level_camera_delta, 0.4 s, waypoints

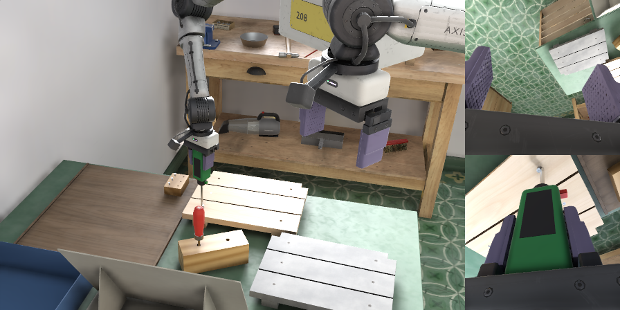R -78 876 1486, 0 100 1, -78 -1 62, 42. L 148 355 667, 0 100 0, -60 0 80, 94. Base. Camera 1088, 1 50 87, 100 -2 0

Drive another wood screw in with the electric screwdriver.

R502508499498499499490 L501500499500500500500 B500500500
